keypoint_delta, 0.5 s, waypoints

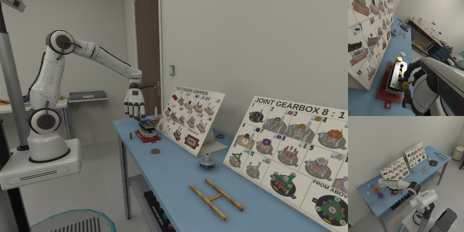R -203 314 1029, -2 100 -4, 19 -4 -98, 4, tips 15 47 154, 34 82 157, 9 63 99, -14 59 88, -30 57 79. Base. Camera 387, 0 26 96, 100 1 0

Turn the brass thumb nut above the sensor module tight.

R501500501500500495498500504t512497500i492502500m500500500l500500500 B500500500
